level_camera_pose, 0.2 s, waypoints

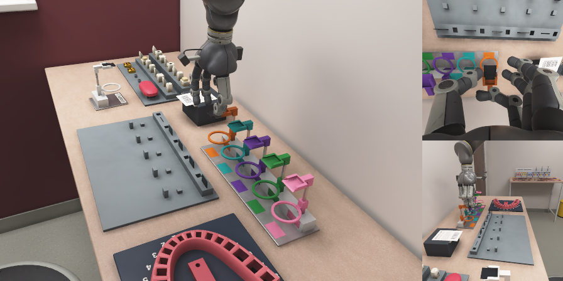R 24 439 830, -4 100 5, -40 -6 91, 40, tips 0 -33 175, 30 39 178, 0 31 178, -30 -21 141. Base. Camera 1463, 2 56 83, 100 -4 0
R506610458496600505460494591040t500500500i500500500m500500500r500500500 B500500500

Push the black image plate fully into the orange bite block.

R503604456496600505459494591040m500501499
